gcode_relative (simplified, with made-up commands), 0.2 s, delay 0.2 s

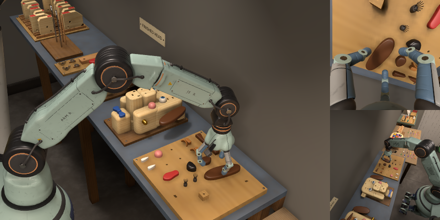R 546 -167 52, 0 1 -100, -7 100 1, 71, tips 0 -44 147, 38 22 146, -38 22 146. Base. Camera -16 -933 957, 35 73 -59, 91 -42 2

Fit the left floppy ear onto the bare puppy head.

G91 G1 X0.1 Y0.2 Z-0.9 A0.0 B0.0 C0.0 S71.4
